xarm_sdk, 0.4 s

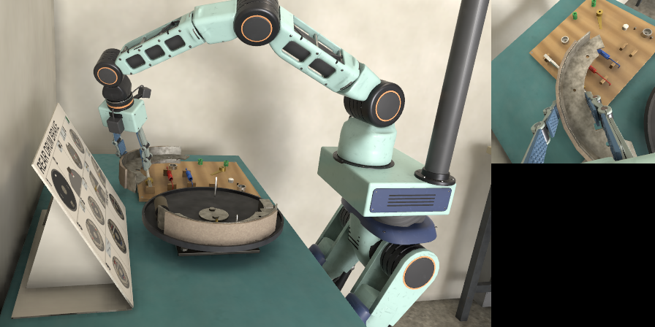R 570 -219 86, -22 -37 -90, -85 53 -1, 53. Base. Camera 631 1041 514, -26 -91 -32, -96 25 9
arm.set_servo_cartesian([569.8, -219.3, 86.5, -179.4, -25.5, -122.0])
arm.set_gripper_position(325)
base.move(0.0, 0.0, 0.0)

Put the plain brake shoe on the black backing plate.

arm.set_servo_cartesian([493.3, -154.9, 108.7, -179.5, -26.1, -149.8])
arm.set_gripper_position(233)
base.move(-0.1, -0.1, 0.0)
